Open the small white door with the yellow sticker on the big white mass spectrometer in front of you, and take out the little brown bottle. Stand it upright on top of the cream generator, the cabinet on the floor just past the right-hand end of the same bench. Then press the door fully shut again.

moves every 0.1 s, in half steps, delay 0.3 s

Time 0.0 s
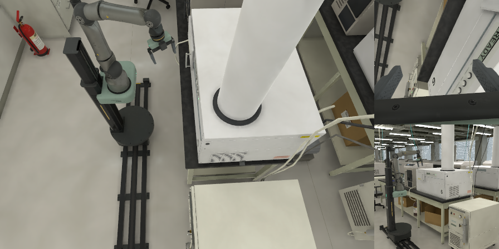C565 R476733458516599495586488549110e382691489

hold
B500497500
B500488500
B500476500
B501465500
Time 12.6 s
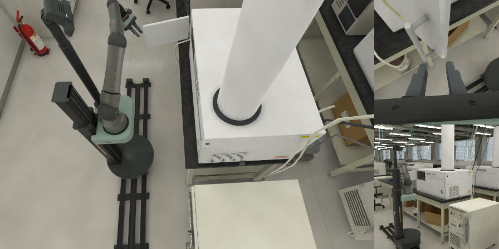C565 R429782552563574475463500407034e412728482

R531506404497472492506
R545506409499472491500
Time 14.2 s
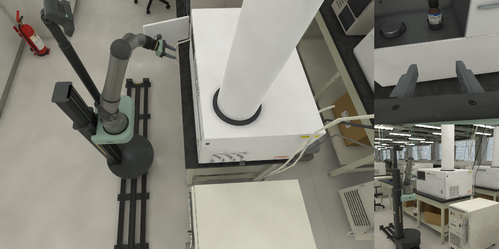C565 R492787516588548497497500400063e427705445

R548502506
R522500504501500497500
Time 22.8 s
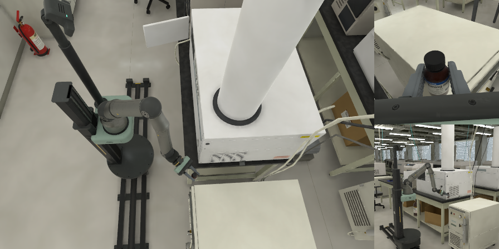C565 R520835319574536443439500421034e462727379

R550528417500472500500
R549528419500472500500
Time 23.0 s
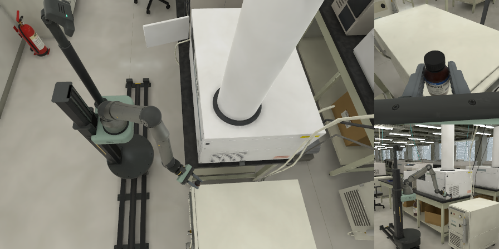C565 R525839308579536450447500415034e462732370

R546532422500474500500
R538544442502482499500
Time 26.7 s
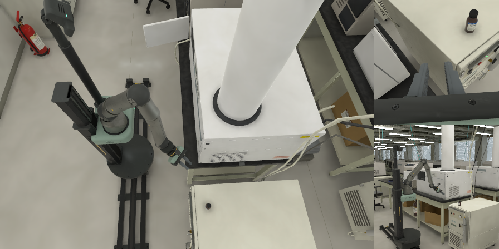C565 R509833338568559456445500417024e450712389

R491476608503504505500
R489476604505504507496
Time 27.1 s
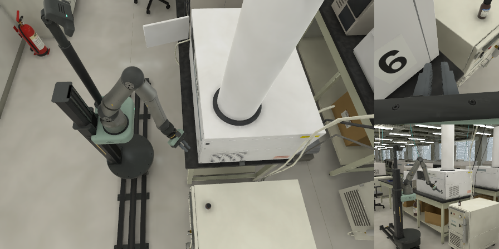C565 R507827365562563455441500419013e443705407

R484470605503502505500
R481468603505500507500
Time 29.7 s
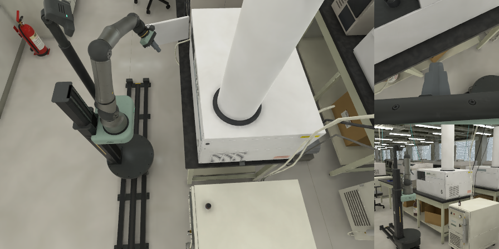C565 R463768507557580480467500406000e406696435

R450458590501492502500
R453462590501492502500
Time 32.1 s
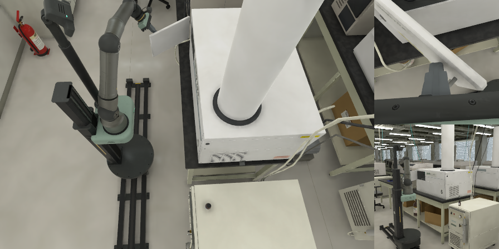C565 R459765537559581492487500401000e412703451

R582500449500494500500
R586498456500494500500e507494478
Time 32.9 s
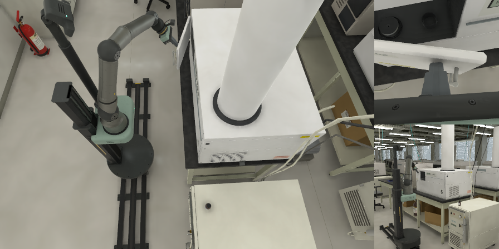C565 R495765511559581497495500400000e417698436

R530500499
R522500500
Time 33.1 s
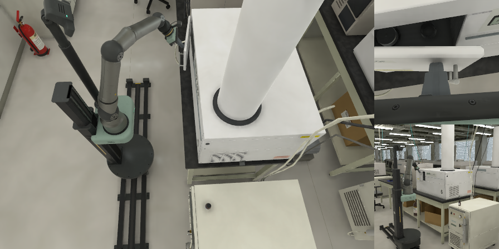C565 R503765509559581498497500400000e420699436

R514500500500498500500
R513500501
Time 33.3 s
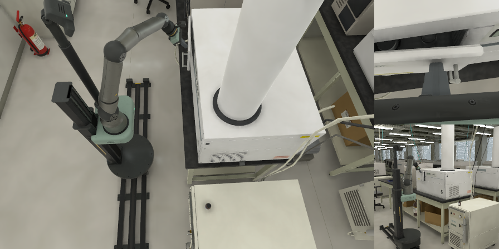C565 R507765509558581499498500400000e422700437

hold
R503500501
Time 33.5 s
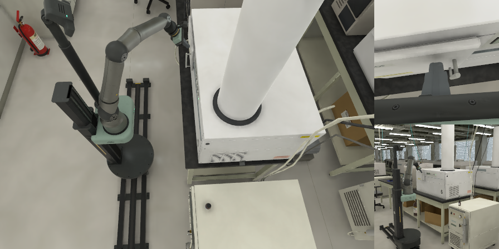C565 R510765509558581499498500400000e424701437

hold
hold
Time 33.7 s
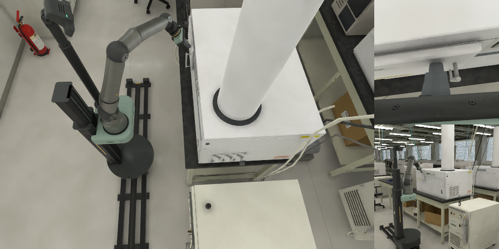C565 R511765509558581499498500400000e424701438

R482492495502500499510
R457482490500500500540
R432474481500498500540
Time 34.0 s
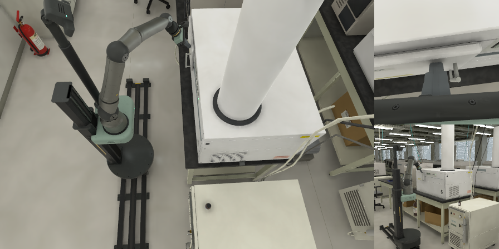C565 R511765509558581499499500400000e425701438

R422474474499496503540
R420476468499496506540
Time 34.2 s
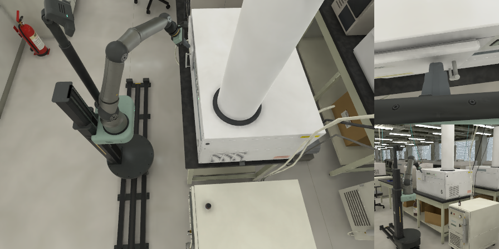C565 R509764508558581499498500400000e423700437

R427480467500496507540
R441486475499496506540
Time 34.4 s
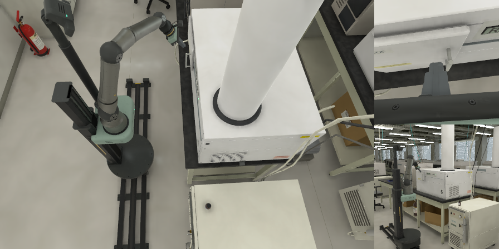C565 R503761507558581500499500400000e418698433

R458490480499496503540
R480496492499498503540
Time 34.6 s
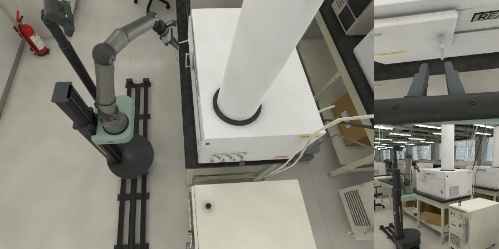C565 R492758503557583501501500400038e412695428

R495498496499500503530
hold
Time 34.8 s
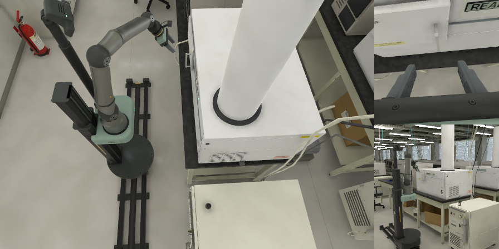C565 R487757501555583502503500400065e407693424

hold
hold
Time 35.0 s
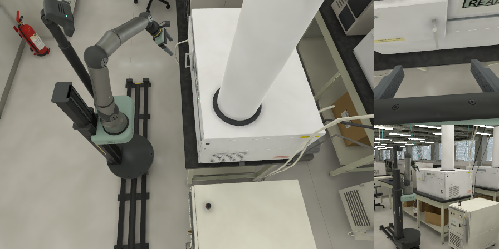C565 R484756499555584502504500400104e405693422

hold
hold
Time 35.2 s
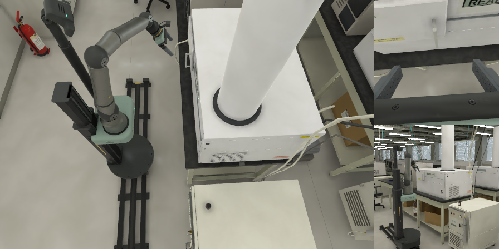C565 R484756499554584502504500400110e405693422

hold
hold
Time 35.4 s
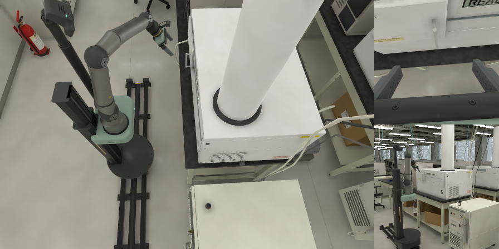C565 R484756499554584502504500400110e405693422

hold
hold
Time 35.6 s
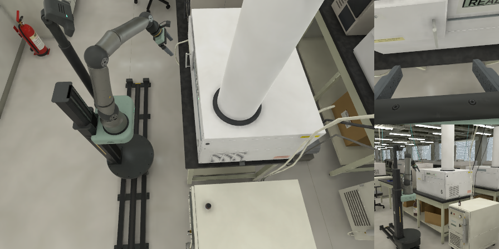C565 R484756499554584502504500400110e405693422

hold
hold
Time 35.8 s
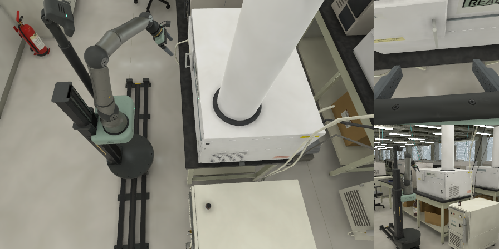C565 R484756499554584502504500400110e405693422

done
